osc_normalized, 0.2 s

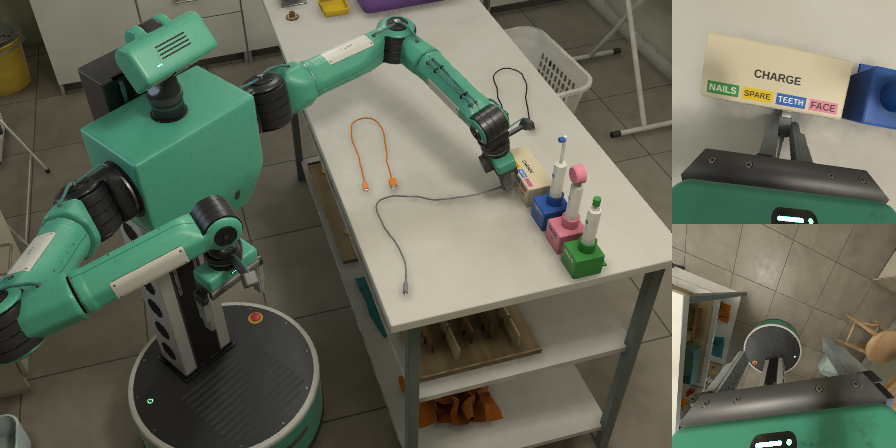R 461 -196 243, 0 0 -100, 0 -100 0, 110. L 521 617 38, 15 26 -95, 85 -53 -1, 17. Base. Camera 1314 -726 1345, -53 50 -68, 72 69 -6

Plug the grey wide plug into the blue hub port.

[0.000, 0.000, 0.000, 0.000, 0.000, 0.000, -1.00, 0.009, 0.016, -0.003, 0.000, 0.000, 0.000, 1.00, 0.000, 0.000, 0.000]
